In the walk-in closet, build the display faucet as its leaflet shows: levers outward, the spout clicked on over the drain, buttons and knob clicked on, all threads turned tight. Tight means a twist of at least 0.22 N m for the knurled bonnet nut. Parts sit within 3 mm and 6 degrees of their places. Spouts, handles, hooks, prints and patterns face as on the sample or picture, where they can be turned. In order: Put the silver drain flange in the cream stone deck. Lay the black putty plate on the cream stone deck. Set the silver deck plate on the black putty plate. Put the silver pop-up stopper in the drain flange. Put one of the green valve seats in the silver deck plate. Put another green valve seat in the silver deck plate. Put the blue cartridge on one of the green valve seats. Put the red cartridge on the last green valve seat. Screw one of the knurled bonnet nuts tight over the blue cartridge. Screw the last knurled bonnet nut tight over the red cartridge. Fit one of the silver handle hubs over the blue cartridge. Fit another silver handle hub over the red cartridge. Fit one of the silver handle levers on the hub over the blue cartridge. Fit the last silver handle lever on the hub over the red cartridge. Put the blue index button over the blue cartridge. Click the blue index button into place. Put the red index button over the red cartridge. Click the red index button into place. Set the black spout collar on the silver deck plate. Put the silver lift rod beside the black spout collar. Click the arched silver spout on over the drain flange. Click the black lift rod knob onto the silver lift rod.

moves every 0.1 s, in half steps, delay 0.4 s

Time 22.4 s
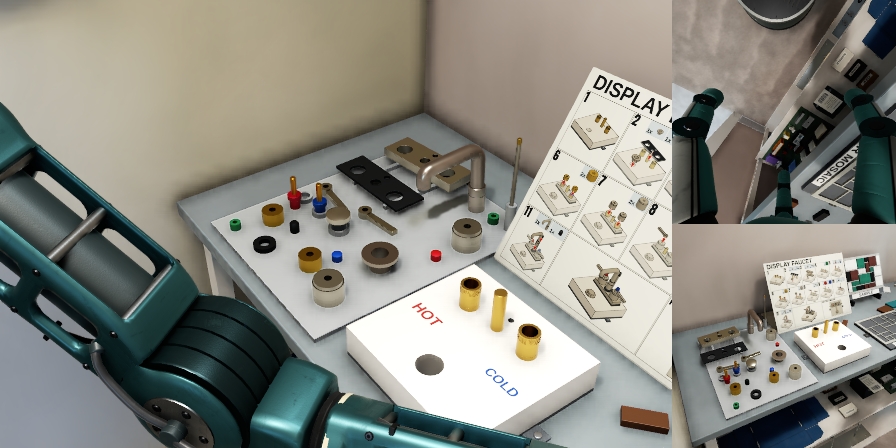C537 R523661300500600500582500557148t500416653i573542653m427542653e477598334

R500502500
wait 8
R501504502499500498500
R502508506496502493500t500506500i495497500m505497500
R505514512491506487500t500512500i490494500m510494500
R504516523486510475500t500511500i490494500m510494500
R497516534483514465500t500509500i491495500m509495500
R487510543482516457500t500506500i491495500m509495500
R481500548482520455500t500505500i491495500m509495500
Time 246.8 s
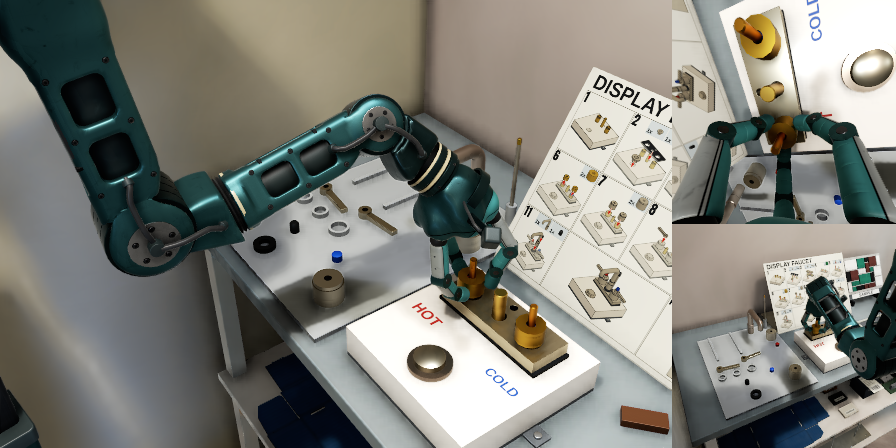C537 R537653422522597494406523527029t500478653i518510652m478513652e450611400

R506502501498578501500t500506498i494496497m506496498
R504502499498530501500t500499500i500500501m499500500
R503498498500470500500t500499500i501500500
R501496497500424500500t500498500i501500500m498501500
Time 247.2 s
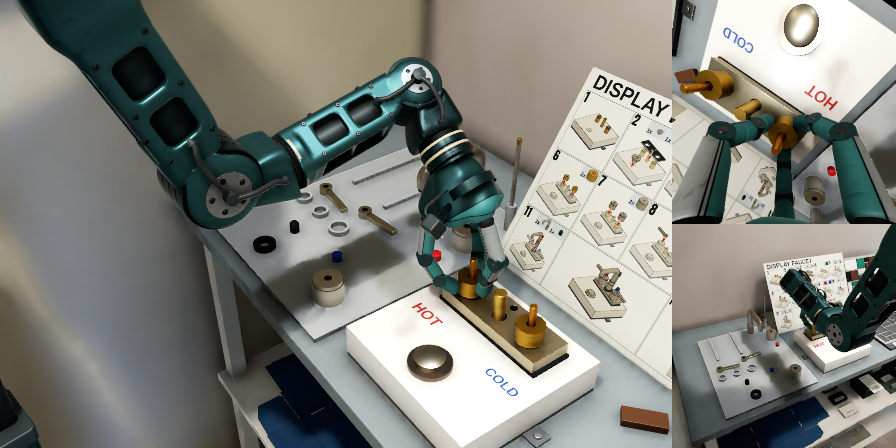C537 R537653423512597480453523585028t500478653i518511652m479512652e467605413

R498496497500398500500t500498500i500500499m498501500
R497498495499390498500t500497500i501500499m497502500
R497500495501390497500m498501500
R499502496502390499500t500504499i498499499m501499500
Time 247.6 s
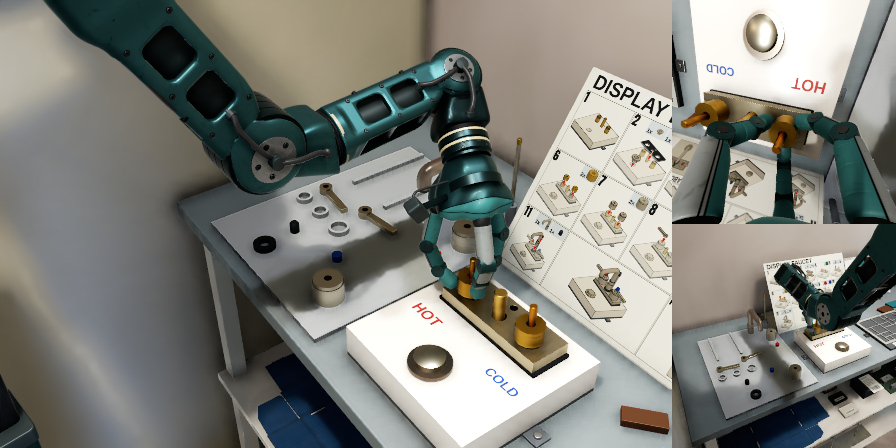C537 R538653423506597477476524594032t500476653i521512653m478513652e474602417

R501506497500398500500t500507499i496498500m504498500
R501510497500404500500
R499512498501422497500t500500499i496498500m499500500
R502508499502452496500t500505498i495497498m505497498
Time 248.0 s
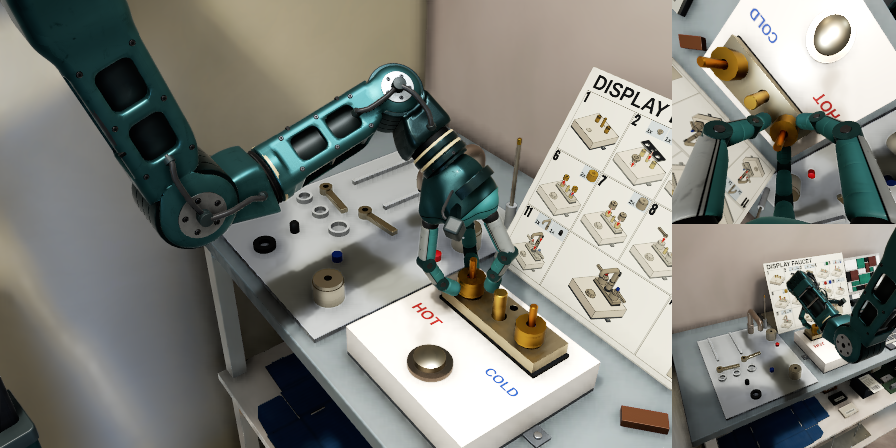C537 R537652423520597487419524553037t500473653i522513652m475514652e456610405

R500508500502492499500t500510495i489494494m513493494
R499506503501538502500t500516493i484491491m519489491
R499506506499572503500t500512495i489494494m514492494
R499504506498594501500
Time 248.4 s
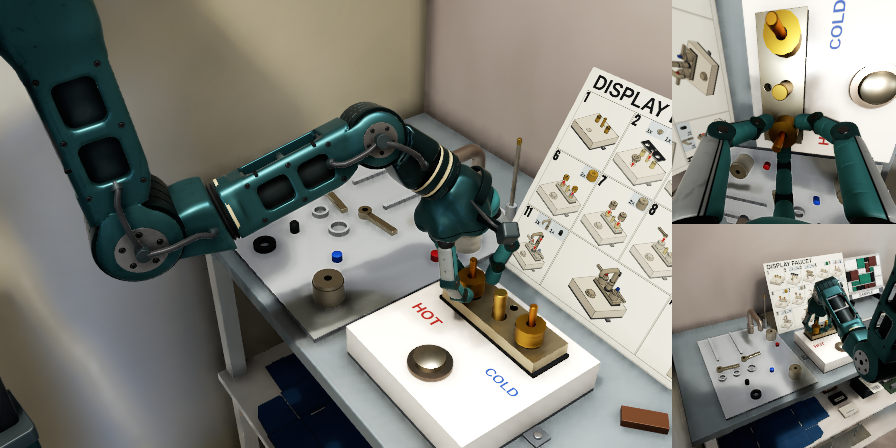C537 R538653422524597501403524492032t500477653i520511653m476514653e446612397

R502504506500608500500t500513495i488493494m515491493
R503504505500614500500t500514494i486492493m517490492
R503504505500616500500m517489492
R506504506498618501500
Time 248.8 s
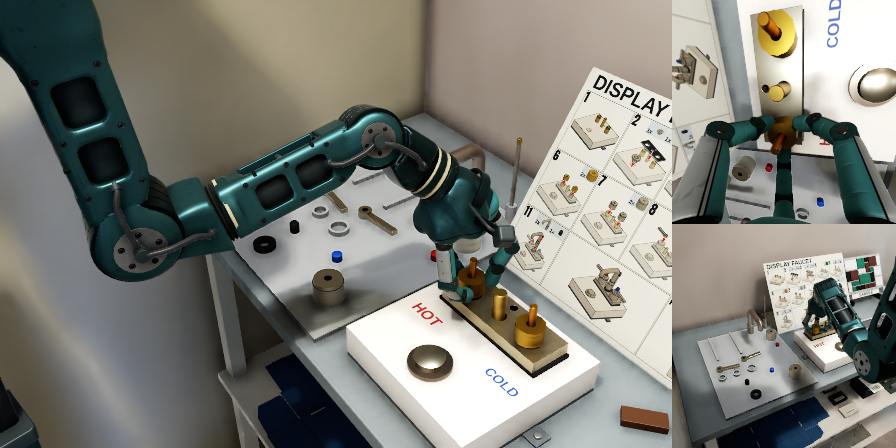C537 R537653422524597498403524508029t500478652i518510651m477513652e447612398

R507504503498616501500t500513495i487493493m516490493
R506502501497584499500t500506498i494497497m507495497
R506502501497534499500t500499500i499500500m500500501
R504500499500476500500t500499500i501500500m499501500
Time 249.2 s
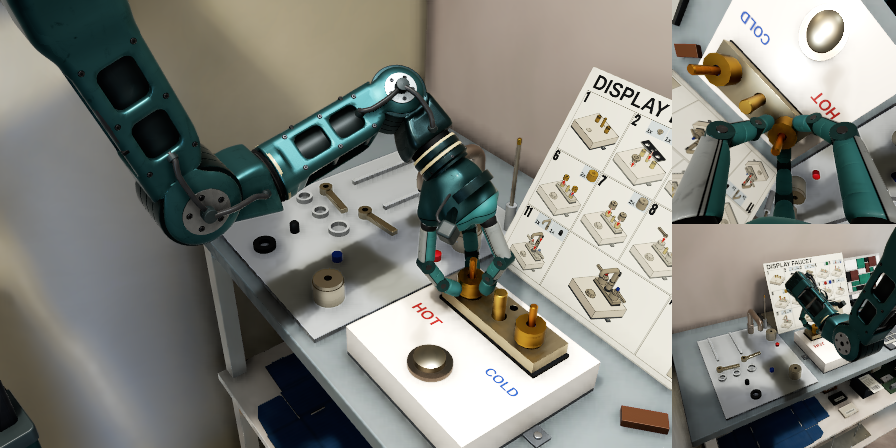C537 R537653422516597483436523573029t500478652i518510651m477513652e462608409

R502496499500428500500t500498500i501500500m498501500
R498496497500400500500
R498498497500390500500i499500499
R499500496500390500500m501499500
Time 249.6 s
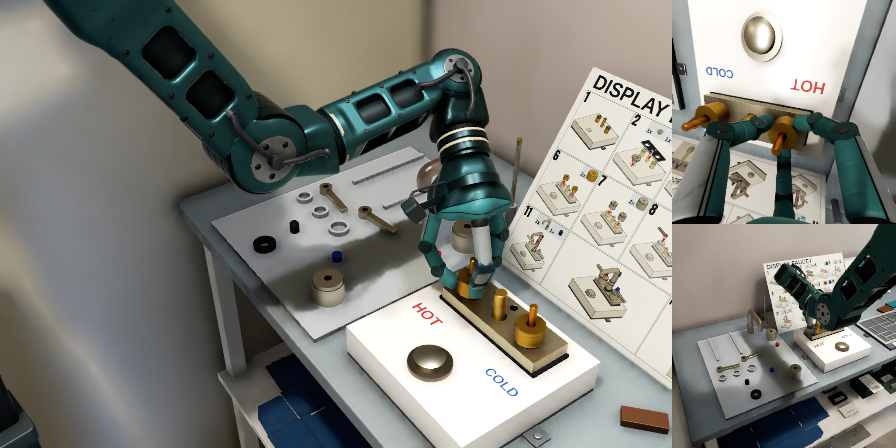C537 R537653423504597476484524596031t500477652i519511652m477513652e476600418

R499502496499390498500t500501500i500500501m500500501
R499506496501396497500t500505500i501501501m503498501
R501510497502404499500m504498500
R502510499502420499500t500499500m505497500
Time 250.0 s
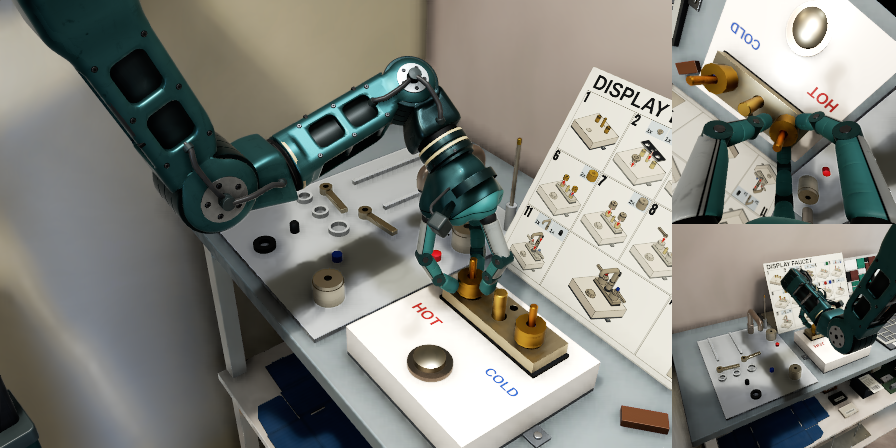C537 R537652423516597483432523569035t500475652i521512652m475514652e461608409

R500508500501450497500t500504498i495497498m505497498
R499506498499488498500t500510496i489493495m511494495
R497506499499534503500t500515494i482490491m517490491
R498506501499568503500t500515494m518490491
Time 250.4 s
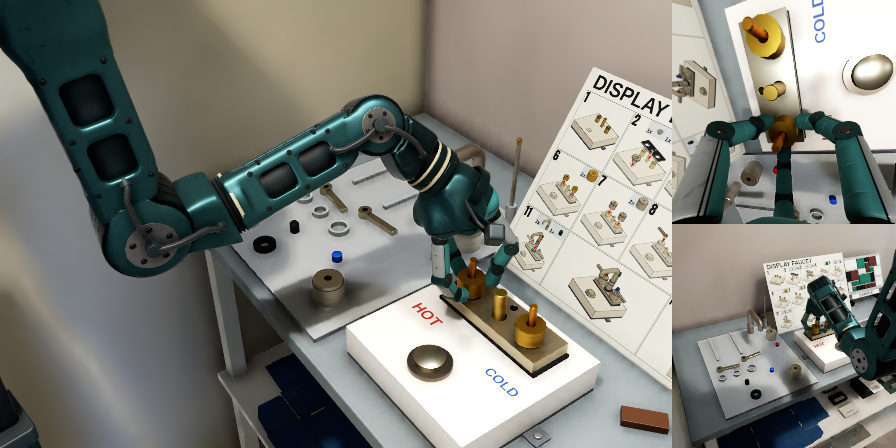C537 R537653422523597498403523506033t500477653i522512653m477513653e447612398

R499504503500592500500
R501504502500606500500
R501504502500614500500
R502504503498616501500
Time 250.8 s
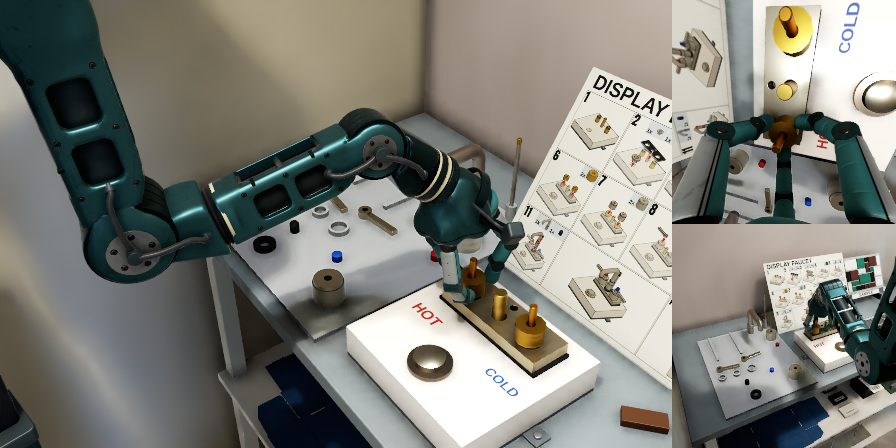C537 R538653423524597502403524494030t500477652i520511652m479512652e446612397

R504504502498616501500t500513494i485492493m515491493
R503502501500614500500t500514494i483490492m516490492
R503502501500588500500
R502502499498544501500
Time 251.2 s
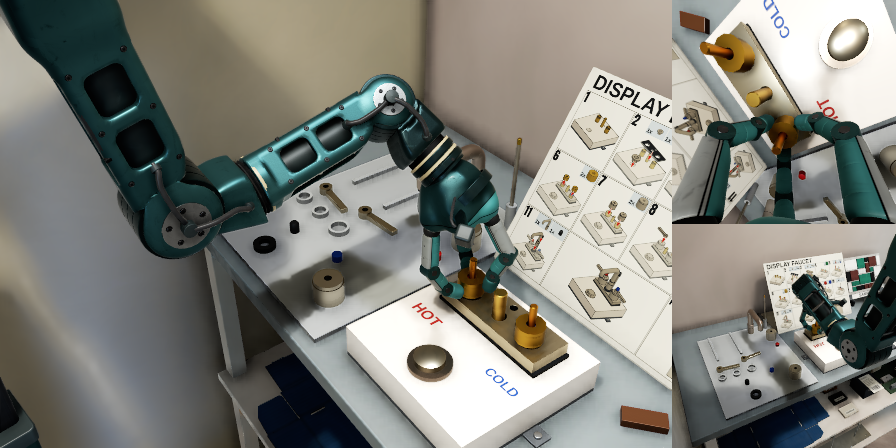C537 R537653423519597487422523558029t500478652i520511651m479512652e457610406

hold
Rt500512495i485492494m514492494
Ri484491492m515491493
R502502499500496500500t500506498i492496497m507496497
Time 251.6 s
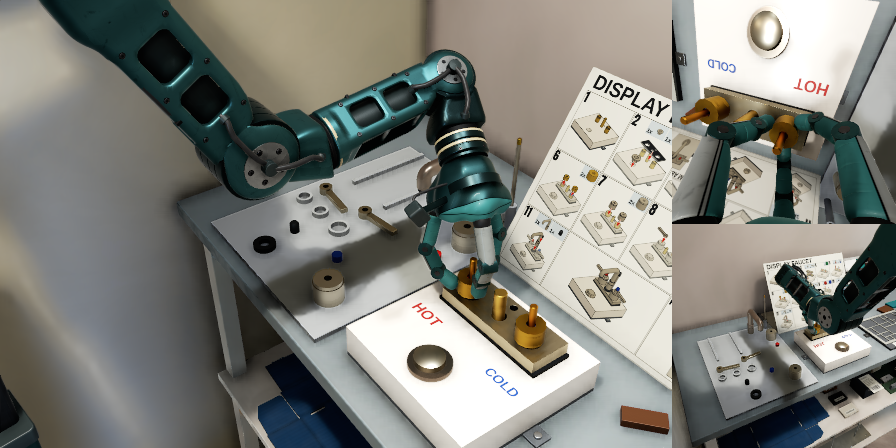C537 R537653423505597476482524595029t500478652i520512652m479512652e476601418

R502504499500494500500t500499500i499500500m501500500
R501502497500466500500i501500500m499500500
R499498498502428499500t500498500i501501500m499501500
R498496497502400499500t500498500i501501500m498501500
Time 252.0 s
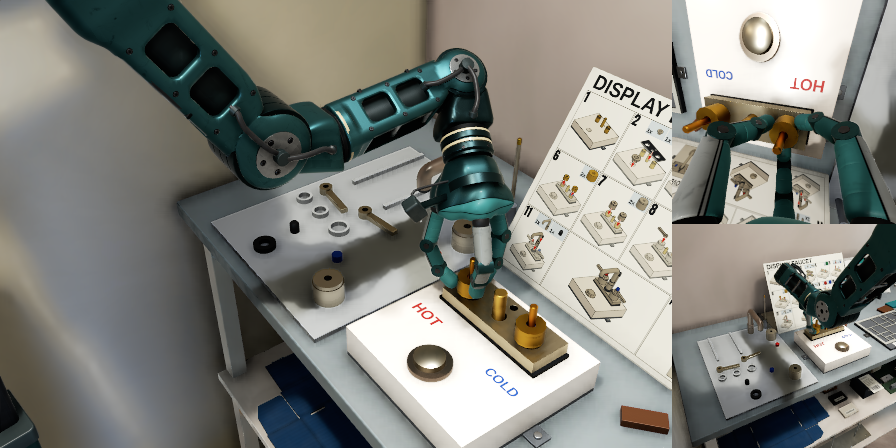C537 R537653423503597476487524596029t500478652i520512652m479512652e477600419

R496498498500390500500
R496500498499390498500
R498502497499390498500t500501500i499500500
R499506496502394499500t500506500i496497500
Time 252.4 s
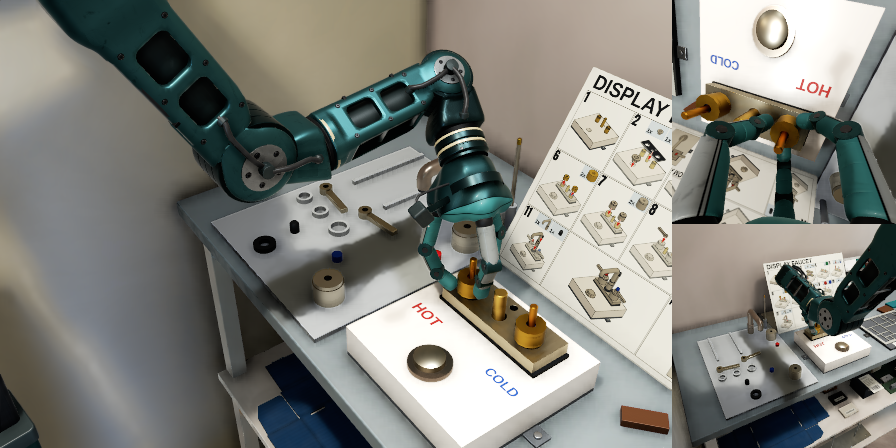C537 R538653423509597478464524590034t500476653i522513653m477513652e471604415

R501510497502402499500
R501510497502418499500t500501500i496497500
R500508500502448499500i495497500
R499506503502482499500t500506498i496498499m504498499
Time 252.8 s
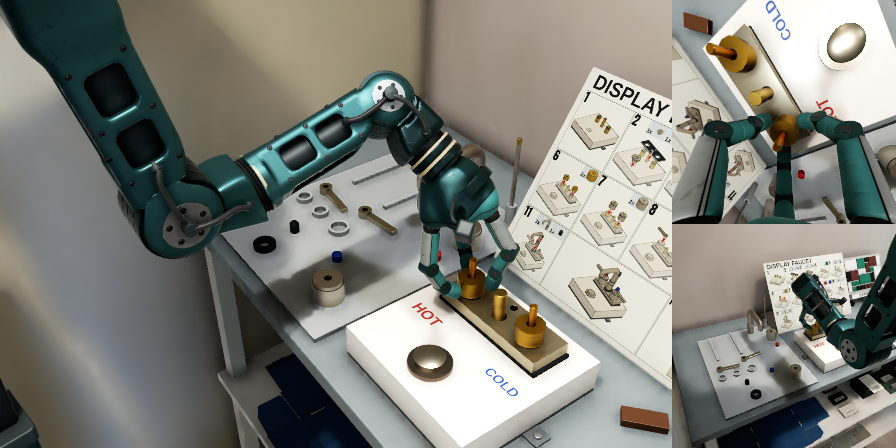C537 R537652422521597489411524540036t500475653i523513653m476514652e453611403

R498506504501528502500t500512496i491495495m511494496
R499506506501566502500t500515494i487493493m514491494
R499506506501592502500t500516493i485491491m516491492
R502504506500606500500t500517493i484490491m517490492
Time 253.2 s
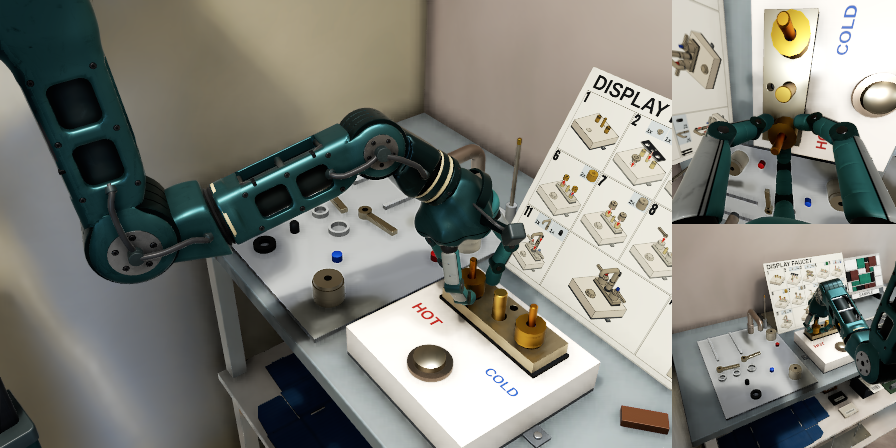C537 R538653422524597503404524487032t500477653i519511653m476514653e445612397

R502504506499614498500
R504504507499618498500
R506504506500618500500t500516493
R508504505500616500500
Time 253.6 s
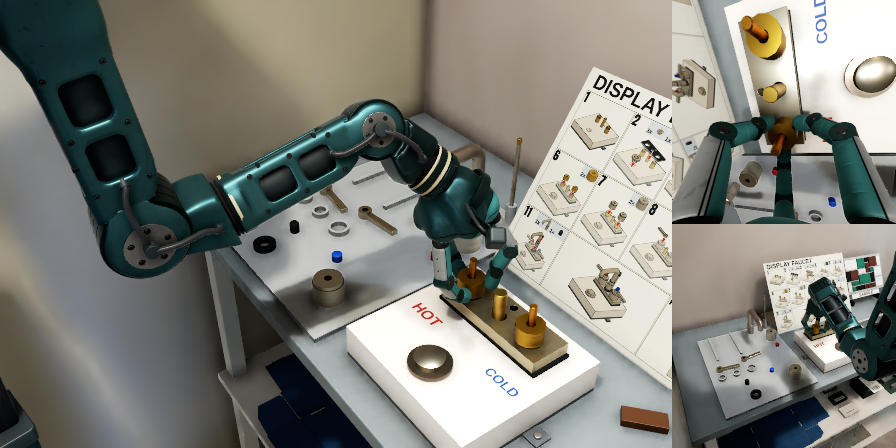C537 R537654422523597495405523521029t500479653i518510652m477513652e449611399

R507502503498592501500
R506502501497550499500
hold
R504502499499504498500
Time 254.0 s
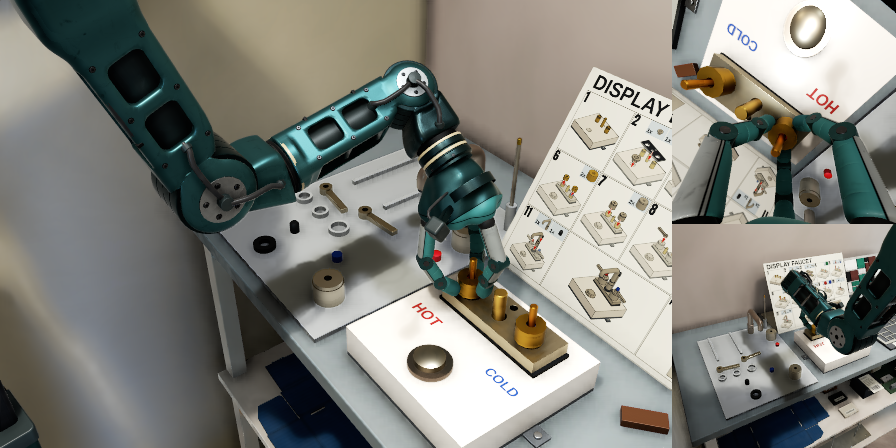C537 R537654422513597480448524582028t500479653i518510652m478513652e466606412

hold
hold
R509502499500500500500t500508497i491495496m508495497
R510502501500490500500t500499500i499500500m500500501
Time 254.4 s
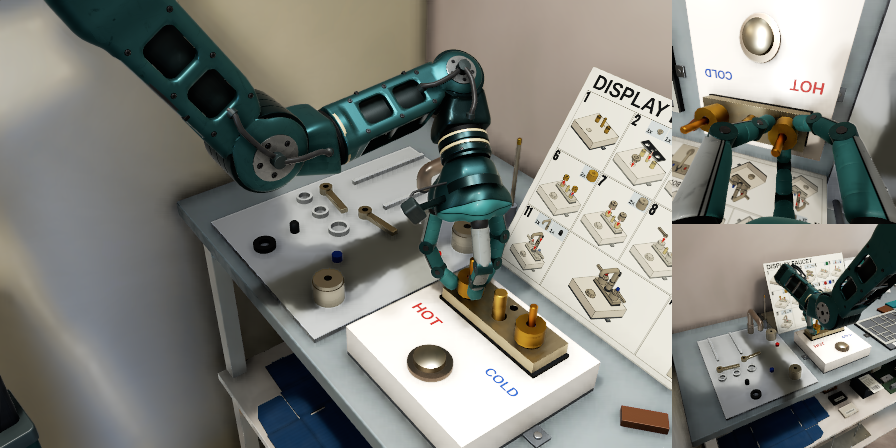C537 R537654423504597476485524596028t500479653i518510652m478513652e477600418

R510500501499456498500i501500500m499500500
R507496500499418498500t500499500i501500500m498501500
R503496498499396498500t500499499i500500499
R501498497501390497500t500498499i499500499m497502500
